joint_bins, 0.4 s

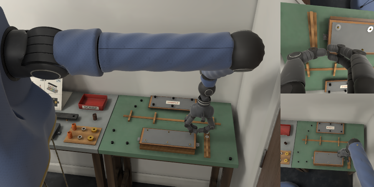R joints 39 93 -77 100 -51 0 13, 423 -768 885, 2 7 -100, 14 99 8, 1, tips 0 -14 159, 15 8 158, -15 12 160. Torso joints 901. Base. Camera -705 -554 1909, 82 5 -57, 4 -100 -3

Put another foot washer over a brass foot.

130 122 133 139 118 112 142 0 128 128 128 128 128 128 128 128 128 128 128 128 128
